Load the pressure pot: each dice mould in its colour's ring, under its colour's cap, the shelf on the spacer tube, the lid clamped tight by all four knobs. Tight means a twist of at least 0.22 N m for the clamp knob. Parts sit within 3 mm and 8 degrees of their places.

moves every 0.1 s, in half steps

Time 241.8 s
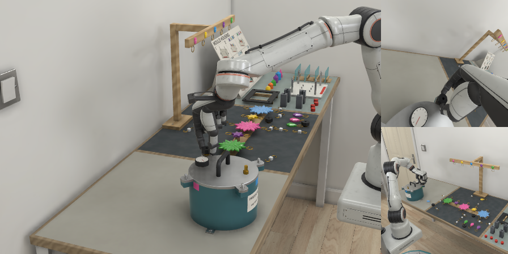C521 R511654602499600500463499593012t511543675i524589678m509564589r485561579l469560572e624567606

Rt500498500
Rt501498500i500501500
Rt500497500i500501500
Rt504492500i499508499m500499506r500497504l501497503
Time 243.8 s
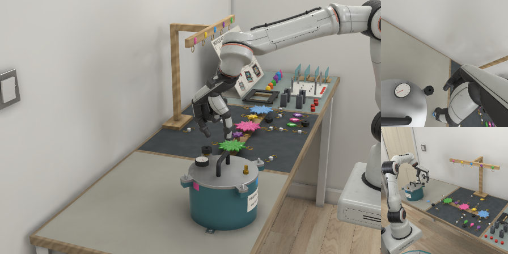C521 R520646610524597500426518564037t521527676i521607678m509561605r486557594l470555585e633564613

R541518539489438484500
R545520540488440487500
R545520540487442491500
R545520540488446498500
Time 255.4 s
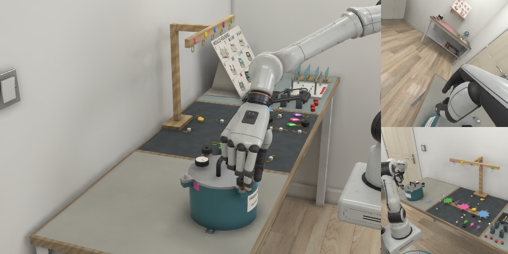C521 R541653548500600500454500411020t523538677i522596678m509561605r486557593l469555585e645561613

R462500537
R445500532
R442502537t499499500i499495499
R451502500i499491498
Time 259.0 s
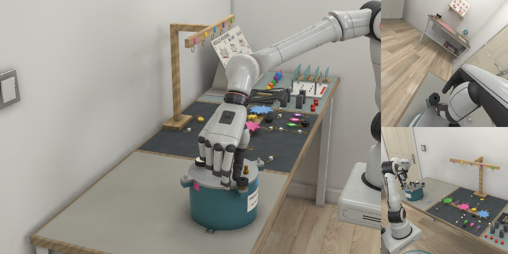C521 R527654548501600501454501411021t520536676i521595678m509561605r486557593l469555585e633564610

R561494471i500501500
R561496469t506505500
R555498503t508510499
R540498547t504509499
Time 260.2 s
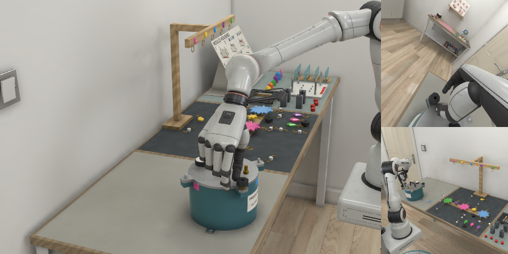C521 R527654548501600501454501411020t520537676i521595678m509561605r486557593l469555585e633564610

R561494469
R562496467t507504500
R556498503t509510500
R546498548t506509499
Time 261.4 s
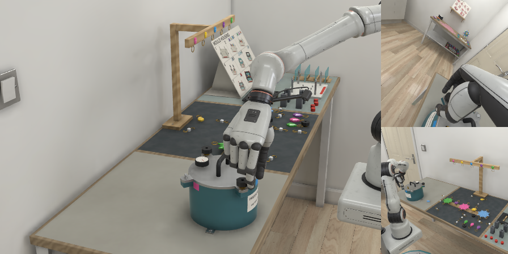C521 R541653551500600500454500411021t522537677i522596678m509561605r486557593l469555585e646561614

R446500526
R441500539
R447502522i499492499
R454500473i500491499
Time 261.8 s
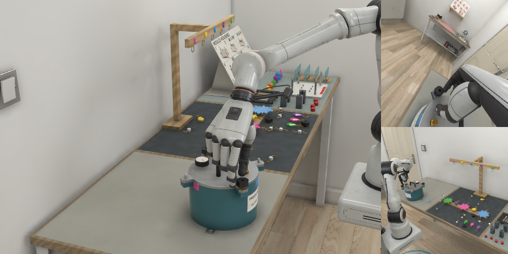C521 R529654555501600500455500411022t521537677i521598678m509561605r486557593l469555585e636563612

R482498445i500497499
R525498456i500499500
R553496468i500501500
R562496465
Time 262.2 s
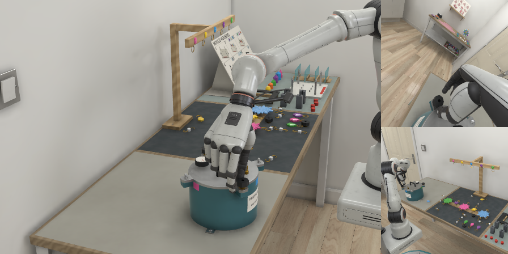C521 R531654547500600501454501411027t514531677i522596678m509561605r486557593l469555585e636563611

R558498483t509507500
R551498529t507511499
R521498557t502504499
R478498549t499500500
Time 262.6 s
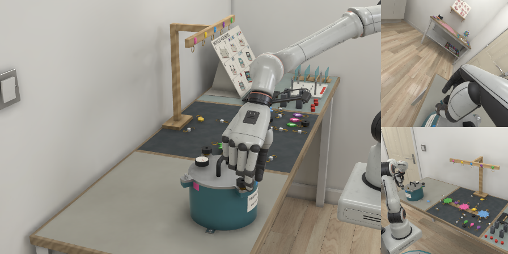C521 R541654550499600500454500411019t523538676i522596678m509562605r486557593l469555585e645561614

R451500533
R441500539
R445500522i499492499
R452500474i500491499
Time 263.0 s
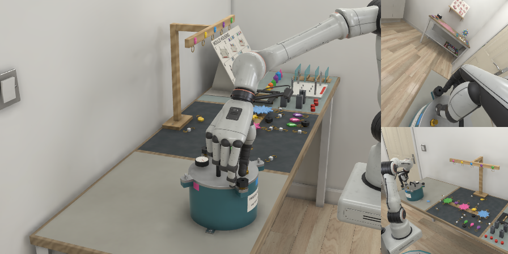C521 R529654555500600500454500411022t522537677i521598678m509561605r486557593l469555585e636563612

R482500445i500497500
R525500456
R555496468i500501500
R562496465
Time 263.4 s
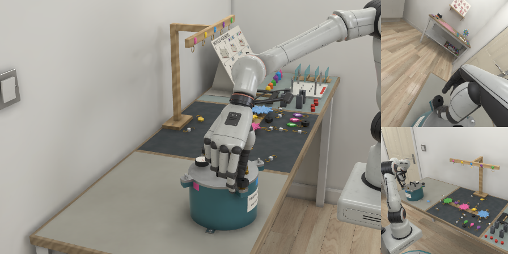C521 R531654547500600501454501411027t515531677i522596678m509561605r486557593l469555585e636563611

R559496481t508507499
R549498530t506510499
R521498557t502504499
R478498547t499500500
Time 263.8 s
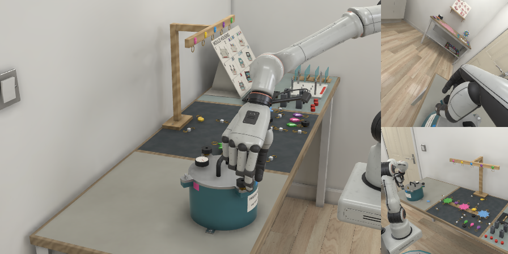C521 R541654550499600500454500411020t523538676i522596678m509562605r486557593l469555585e645561614

R458500518
R462500495
R478500489502486500500i498497499
R493498493500458500500
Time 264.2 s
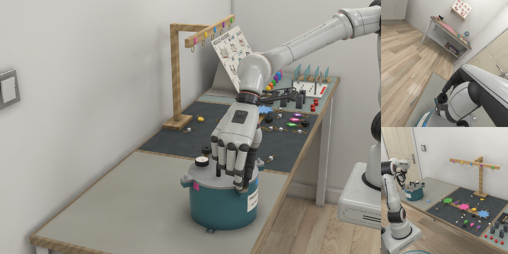C521 R534654550501600500458500409021t522537676i522597678m509562605r486557593l469555585e638563612

R500498500500436502500
R502498502500424500500
R502500502500422498500
R500500502500420498500
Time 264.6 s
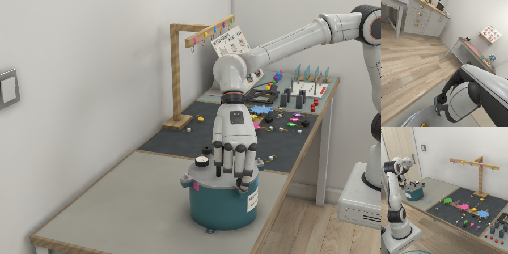C521 R534654550499600500510500401020t522537677i521596678m509561605r486557593l469555585e623567609

R500498502500418498500
R502498500501420496500
R502500500501430496500
R502500500501460496500
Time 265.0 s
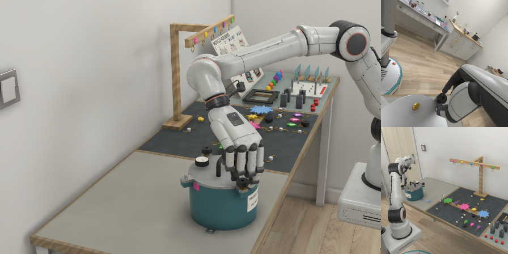C521 R533653550499600499564500423020t522537677i521596678m509561605r486557593l469555585e607577603

R502500500
hold
hold
Rt499503500i500497500
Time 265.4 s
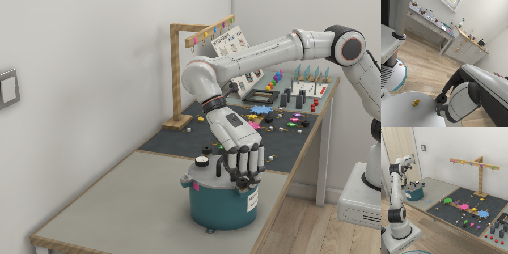C521 R533654550500600499568499426020t522537677i521596678m509561605r486557593l469555585e605579602

R502498500t499504500i500496500
Rt500504500
Rt500504500i501496500m499500500l501500500
Rt500499500i500496500
Rt500502500i500499500
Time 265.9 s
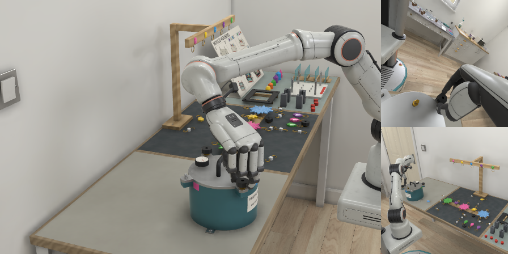C521 R533654550501600500568499426015t521540677i522593678m508561605r486557593l470555585e605579602

Rt501513497i501488497m500500498r500500498l500500498
Rt502526492i503477492m501500495r500500496l501500496
Rt503531489i504471489r500500496
Rm500500495r500500496l501501496
Rt504530490i505471490m500500495r500500496l501501496
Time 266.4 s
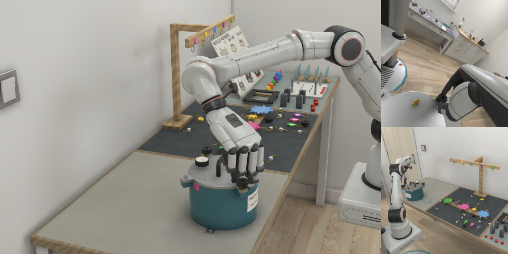C521 R533654550501600500568499427012t520543676i522590677m509561600r486557589l470556581e605579602

Rr500501496
R502498500500512500500m500500496r500501496l500501497
R502498500500542500500m500500496r500501496l500501497
R504498501500572502500
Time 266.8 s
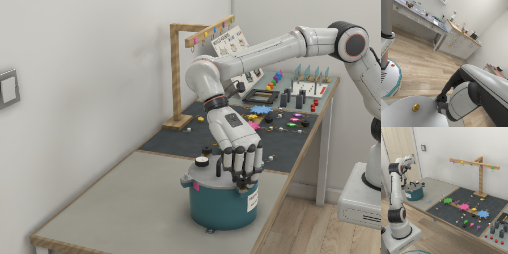C521 R533654550501600500557499418012t520543676i522590678m509562595r486558584l470557576e608576603

R504498501500584502500m500500496r500501496l500501497
R502498500500586502500
R500498500499586504500t509531490i504472490m500501497r499502498l500501498
R500498502499586504500
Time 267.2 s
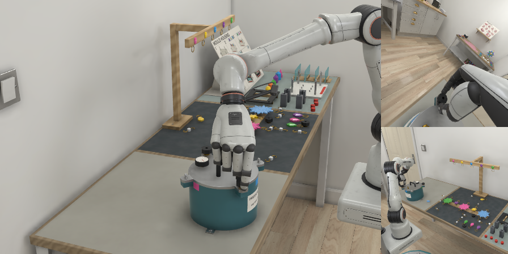C521 R533654550502600501489501401012t515543676i523589678m509562590r486559580l469559573e625567609

R502498502497578504500t513531490m500502498r499502499l500501499
R504498503499572504500
R504496503501564504500t517528491i503475491
R504498503501556504500
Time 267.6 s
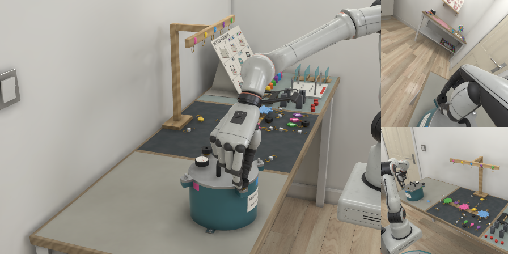C521 R534654549502600500442501419011t512544675i524589677m509564589r485561580l469560572e640562612

R504498503502552502500t518527492i502476492r500501499
R502498502502542502500
R502498502502522502500t520527492i502477492
Ri502477492
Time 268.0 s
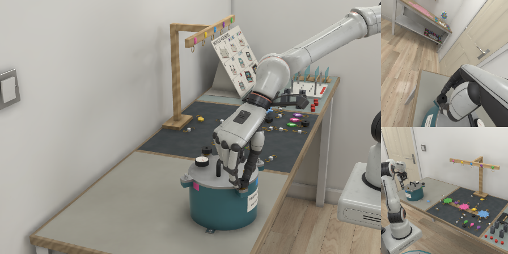C521 R533654549501600499425500434011t512544675i524589678m509564589r486561579l469560572e646561613

Rt521526492i501478492
Rt522525492i501479492
Rt512514497i500488496
Rt500502500i501499500
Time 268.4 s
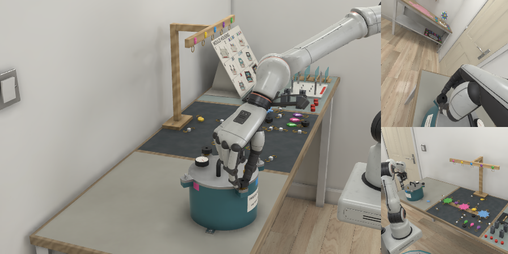C521 R534654549501600500425500434012t514544676i523590677m509564589r486561579l469560572e646561613

Rt498500500i501500501
Rt499499500i501501500
Rt501498500i501501500
Rt500497499i500502499
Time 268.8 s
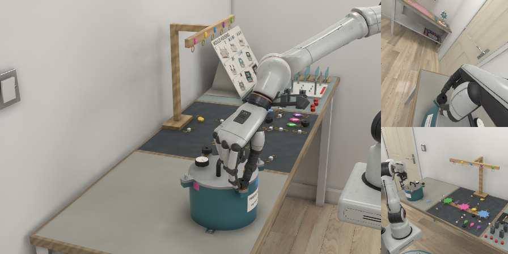C521 R534654550501600500424500435015t512542676i524592678m509564589r486561579l469560572e647561613

R502498502t504492500i499508500m500499505r500499502l500499502
Rt506493501i498509500m500499508r500497509l501497507
Rt507495501i498507500m500499508r500498506l501498505
Rt505498501i498501500m500500509r500496506l501498507
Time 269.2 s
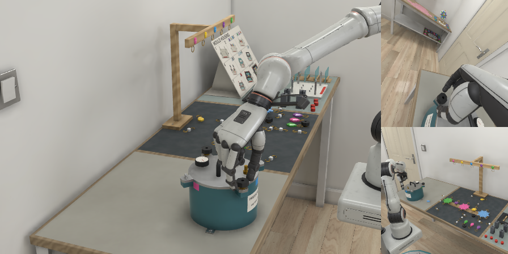C521 R534654550501600500424500435026t518534676i522601678m509563597r486559586l469557578e647561613

Rt503499500m499500508r500497505l501499506
Rm500500503
R502486500t501500500i500499500m500500503r500500503
R502464502m500500503r500501502l501500502
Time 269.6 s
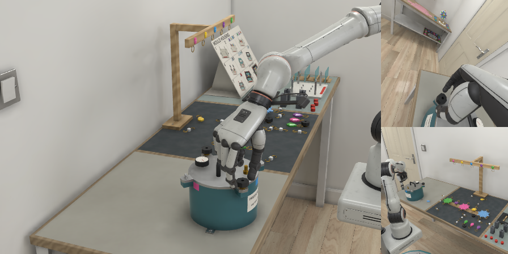C521 R534653550501600500424501435026t520534676i521600678m509562602r486556591l470556583e647561613

R504448511t501500500r500501502
R508452532500502500500r500501502
R517464560502506498500
R525480591503508496500
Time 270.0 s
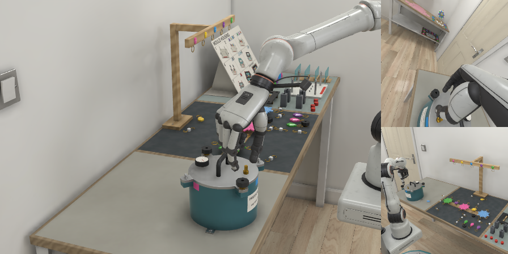C521 R536643559501600501422501437026t521534676i521600678m509562605r486557593l470556585e653560616

R531490612503510496500
R533500623503514495500
R532506627503516495500
R530512624504518493500
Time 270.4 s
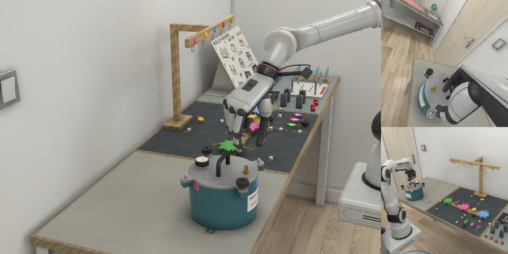C521 R542644585503600501416503446026t521534676i521600678m509562605r486557593l470556585e665561619

R531514631505520493500
R528516628503522495500
R527516630503524495500
R528518628504526493500
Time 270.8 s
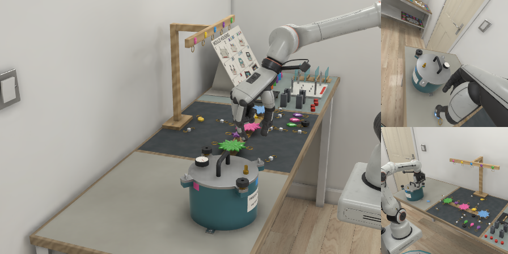C521 R548647612507600500408506461026t521534676i521600678m509562605r486557593l470556585e672561616

R527518630504528493500
R527518630501528494500
R526518627501528496500
R527520630503528496500
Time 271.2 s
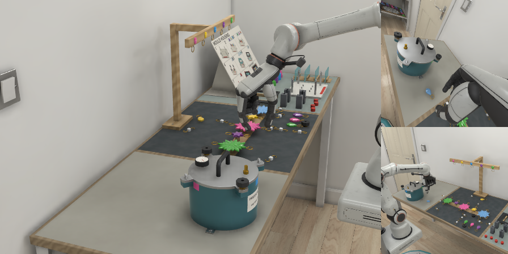C521 R554651639509599496402508481026t521534676i521600678m509562605r486557593l470556585e671562612

R528518628503526496500
R529518630503526496500
R529518630503526496500
R528518628504526499500
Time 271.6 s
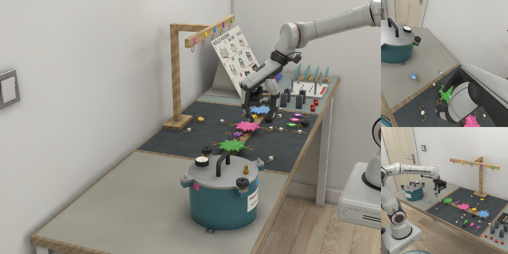C521 R559654664510599494401510498026t521534676i521600678m509562605r486557593l470556585e664561612

R528518626504524499500
R531518629504522501500
R531518629504522501500
R532518627504520501500
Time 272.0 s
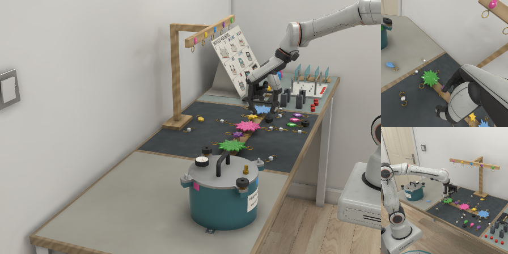C521 R566658694508599493402509517026t521534676i521600678m509562605r486557593l470556585e656560620

R530518626506518501500
R530518624505518503500
R530518624507518504500
R532520627507516504500
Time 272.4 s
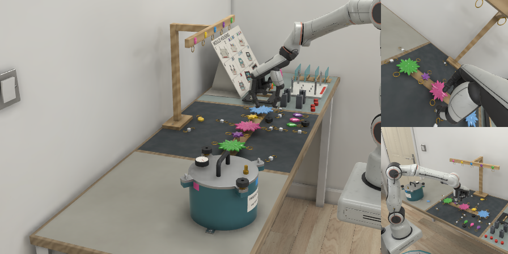C521 R572662721505600494405506530026t521534676i521600678m509562605r486557593l470556585e649562633

R531524622507514504500
R529528620509514506500
R528536607509512506500
R521542580507508504500
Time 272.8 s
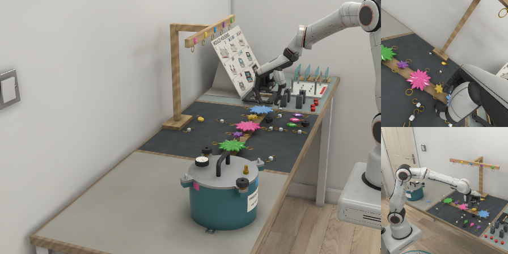C521 R577669746501600497408502538026t521534676i521600678m509562605r486557593l470556585e645567648

R515548550
R506552522506502501500
R501544504
R500524498
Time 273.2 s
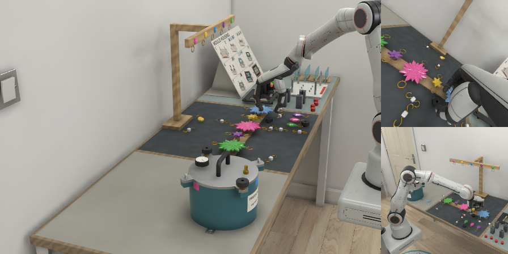C521 R578679750500600499408500539026t521534676i521600678m509562605r486557593l470556585e643570655

R500508498
hold
hold
hold
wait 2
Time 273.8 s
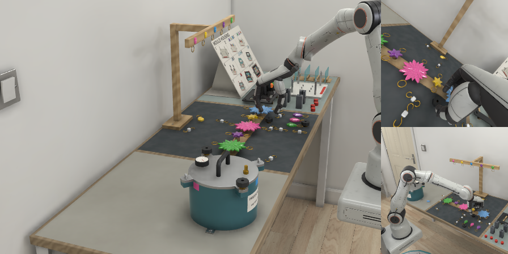C521 R578679750500600500408500539026t521534676i521600678m509562605r486557593l470556585e643570655

R499498496
hold
hold
hold
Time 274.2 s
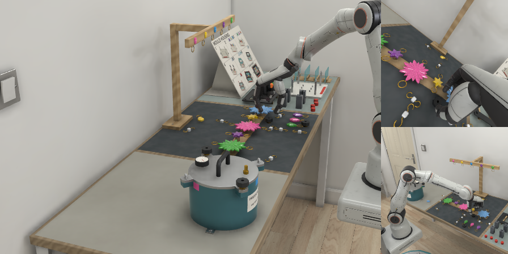C521 R578679750500600500408500539026t521534676i521600678m509562605r486557593l470556585e643570655

R502518498
R500538498
R500544498
R500532498
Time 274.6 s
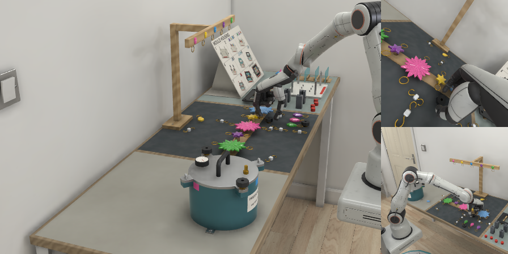C521 R578687750500600499408500539026t521534676i521600678m509562605r486557593l470556585e642571658

R502516498
hold
hold
hold
Rt500505500i500494500
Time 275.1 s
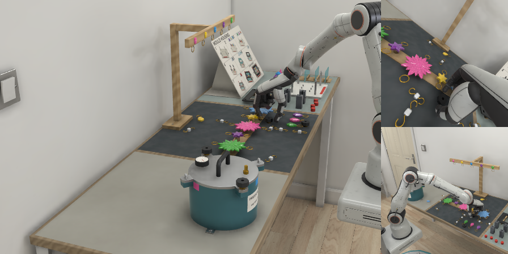C521 R578688750500600500408500539026t521534676i521600678m509562605r486557593l470556585e642572658

R498500498t500510500i500489500
Rt500511500i500488500
Rt500502500i500497499l500500499
Rt500506498i501492497m500500498r500501498l500500497
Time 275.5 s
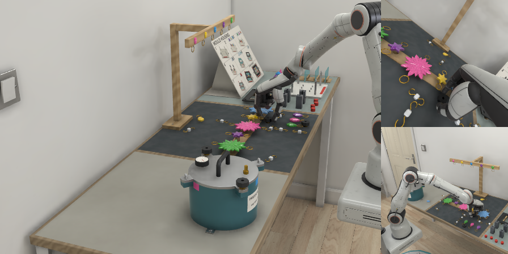C521 R578688750500600500408500539016t521540677i521593678m509562605r486557593l470556585e642572658

Rt501513496i502485495m500500495r500500496l500500496
Rt501512497i501488497r500500496l501501496
Rt501506499i501494499m500500495r500500496l501501496
Rm500500496r500500496l501501497
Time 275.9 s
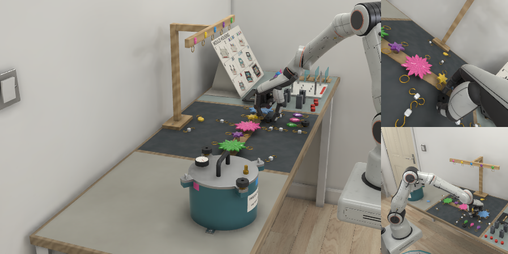C521 R578688750500600500408500539014t521541676i522591678m509563599r486557588l470557579e642572658

Rm500500496r500501496l501501497
Rm500500496r500501496l500501497
Rt500507498i500493498m500500496r500501496l500501497
Rm500500496r499501496l500501497
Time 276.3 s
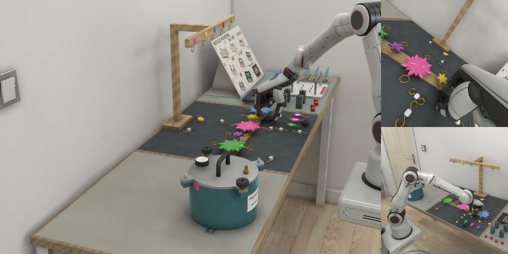C521 R578688750500600500408500539014t522541676i522592678m509563594r486558583l470558576e642572658

Rm500500496r499501496l500501497
Ri501493499m500501496r499501497l500501497
R500498500
Rm500501498r500502499
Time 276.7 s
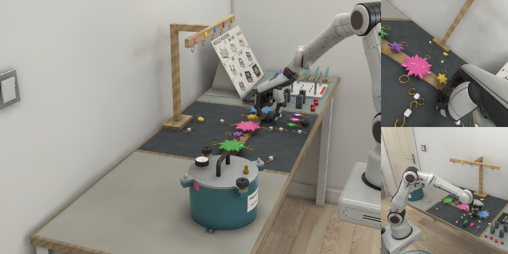C521 R578688750500600500408500539015t521542676i521592678m509564590r486559580l469559572e642572659

hold
hold
R502470498
R501440496
R496426491500498500500t500508499i501491498r499501499
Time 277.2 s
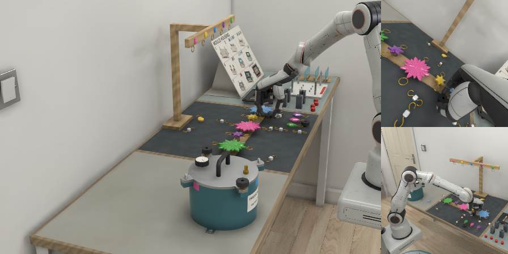C521 R578682750500600500408500539015t521542676i521592678m509564589r486560580l469559572e643570656

R490434478500494500500
R476442448498486500500t501510498i502490497
R459450418498478500500t501508498i501493498
R447458396500474500500t501509498i502491498
